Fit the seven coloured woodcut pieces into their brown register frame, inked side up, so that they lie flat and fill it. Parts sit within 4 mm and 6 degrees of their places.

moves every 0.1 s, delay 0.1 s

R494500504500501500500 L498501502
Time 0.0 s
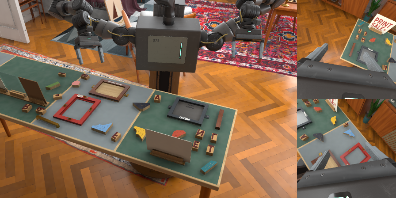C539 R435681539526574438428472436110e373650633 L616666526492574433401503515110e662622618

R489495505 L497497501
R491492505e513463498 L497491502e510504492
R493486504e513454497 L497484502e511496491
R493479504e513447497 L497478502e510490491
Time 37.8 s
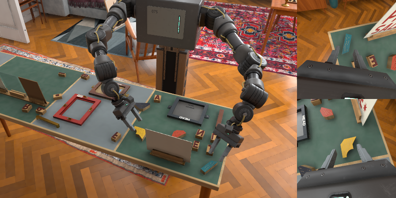C539 R489731482554581476459500409064e438663559 L572731435455581463436500577043e621672519

R509516497500500501500
R508519497
R505516498
R501511499
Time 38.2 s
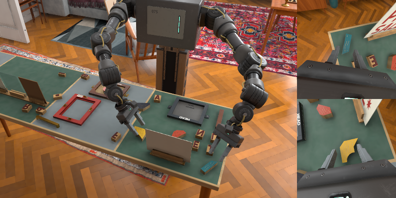C539 R493737481553581476459500409064e444666558 L572731435455581463436500577043e621672519

hold
R499503500
hold
R500501500500500500476
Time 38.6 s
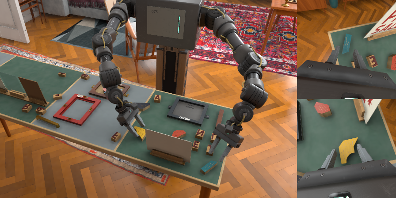C539 R493739481553581476459500409064e445667558 L572731435455581463436500577043e621672519

hold
hold
hold
hold
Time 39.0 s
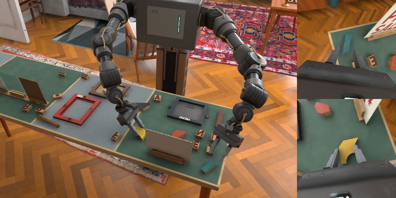C539 R493739481553581476459500409044e445667558 L572731435455581463436500577043e621672519

hold
R500500500500500500494
R500494500
R499487500500501500500
R496479503500505500500
R494474508500509500500
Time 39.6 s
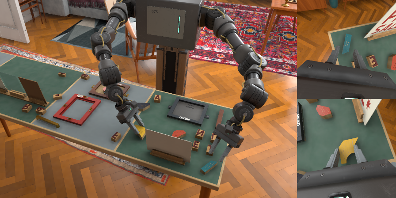C539 R493735481553581475458500409044e444666558 L572731435455581463436500577043e621672519

R490480512500514499500
R488490514500517499500
R486497515500519499500
R487499515500519500500
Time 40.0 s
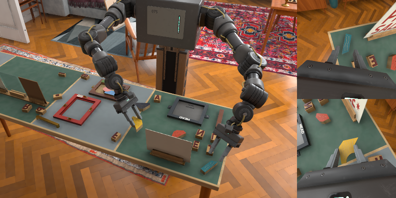C539 R488728486546581464439500421044e428666564 L572731435455581463436500577043e621672519

R487501515500519500500
R487501515500519500500
R486502516500519500500
R487501516501519500500
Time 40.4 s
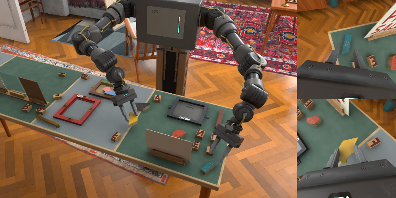C539 R482727492534581452419499442044e418670570 L572731435455581463436500577043e621672519

R487502515501519500500
R486501515500520500500
R486501516500519500500
R486501517500519500500
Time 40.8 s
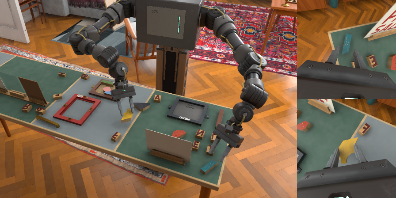C539 R477727499519581444405500468044e414672574 L572731435455581463436500577043e621672519

R486502517500519500500
R487502516501518500500e503487495
R490502512501514500500e504482493
R493501508500511500500e504482493
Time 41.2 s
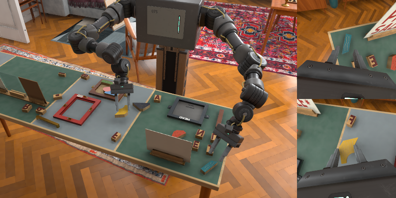C539 R471728506504581441400500494044e413670574 L572731435455581463436500577043e621672519

R493501508500510500500e505485494
R492500509500510500500e505483494
R490501512500513500500e507477491
R488502515500517500500e514471488
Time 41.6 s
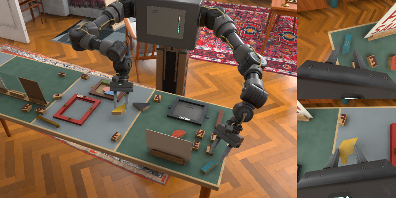C539 R467728510495581441400501510044e414665572 L572731435455581463436500577043e621672519

R487501517501519500500e517466486
R486500518501519500500e520464485
R485501519501520501500e524465486
R486501519501520501500e526466487
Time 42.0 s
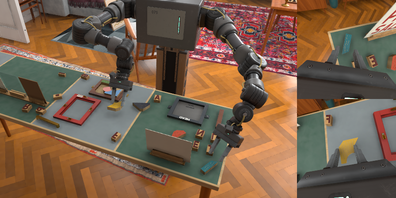C539 R462728517479581445407501536044e420653567 L572731435455581463436500577043e621673519

R487501518500520500500e526465489
R486502519500520500500e526470491
R487500517501518500500e522474494
R489500515501515500500e519480496
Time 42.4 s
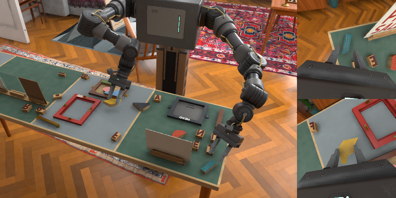C539 R456728525464581453421500561044e431641562 L572731435455581463436500577043e621672519

R492501512500511500500e513483498
R494501509500509500500e510486499
R493501510500511500500e511485499
R491502514500514500500e515484498
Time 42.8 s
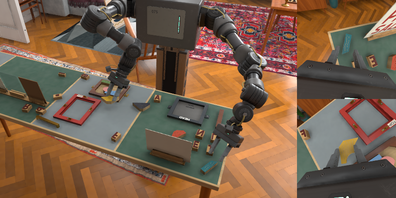C539 R452728530457581460433500574044e437635560 L572731435455581463436500577043e621672519

R489501518500517500500e517479499
R488501520501519500500e519478500
R488501520501519500500e520478501
R488501520500519500500e513483501
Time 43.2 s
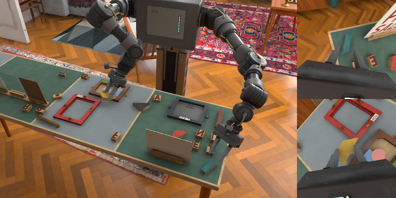C539 R448728538448581473453500589044e445628559 L572731435455581463436500577043e621672519

R488501520500520500500e505487502
R488501520500520500500e505489502
R488501520500519500500e502490503
R488501520501519500500e495493503
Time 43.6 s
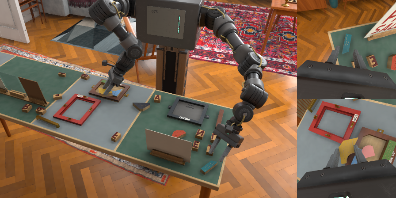C539 R442728546442581488481501598044e449624559 L572731435455581463436500577043e621672519

R488501521501520500500e489495504
R488501521500520500500
R489502520500519500500
R489502520500519500500
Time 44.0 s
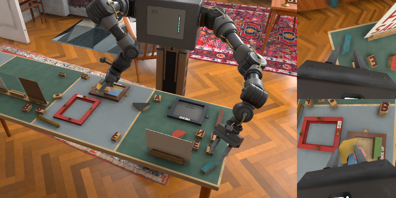C539 R437728555442581506510500600044e446624560 L572731435455581463436500577043e621672519

R490504519500518500500
R491506517500517500500
R494507512500512500500
R496507506500506500500
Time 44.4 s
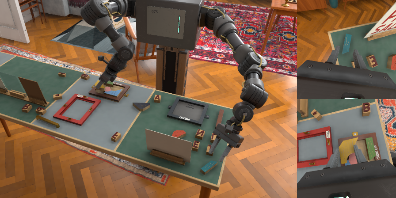C539 R433729563445581520535500594044e439626562 L572731435455581463436500577043e621672519

R498505503
R500503501
hold
R500501500
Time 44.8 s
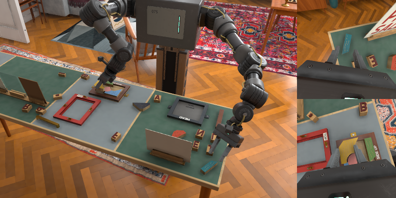C539 R433731564446581522538500593044e437628562 L572731435455581463436500577043e621672519

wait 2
R500503500500501499500 L496505497
R499505500 L493509495
R499507500500500499500 L491515494499500500500
R499508500 L492519494
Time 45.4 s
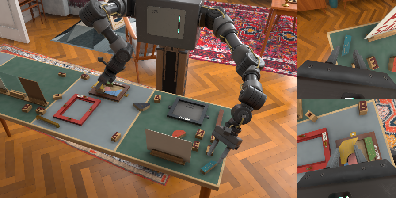C539 R433732564447581522539500592044e437628562 L570733433455581463436500577043e619672518

R501507501 L496517496
R502506501 L499512498
R501507501 L500506500500500500500
R500508501
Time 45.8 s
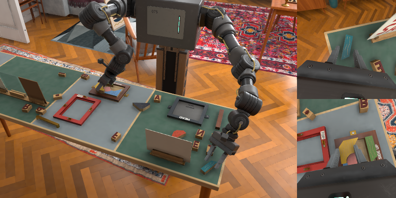C539 R433735564447582522538500592044e437630561 L568739432455581462436500577043e614675517

R500508501
R500507500 L500501500
R500505499
R499503499
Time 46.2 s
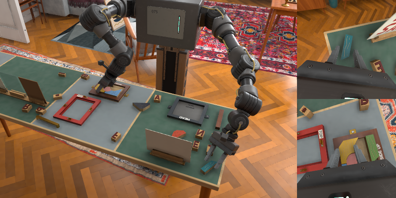C539 R433737564447582522538500592044e437633561 L568739432455581462436500577043e614675517

hold
hold
R499502500500500500510 L499501500500500500475
R499502500500500500509
hold
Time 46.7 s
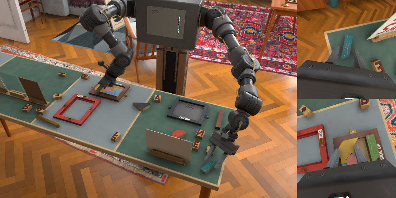C539 R433738564447582522538499592044e437633561 L568739432455581462436500577043e614675517

R500501500
hold
hold
R500500500 L500500500
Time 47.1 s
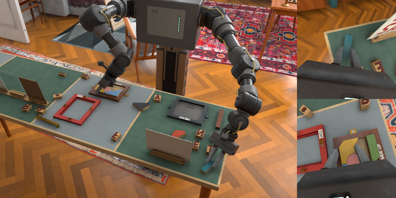C539 R433738564447582522538499592053e437633561 L568739432455581462436500577022e614675517

R500495500 L500495500500500500494
R500488501500500500510e501481504 L500488499
R504476507 L501478499500496500500
R510469515500500500536 L502472499500490500500
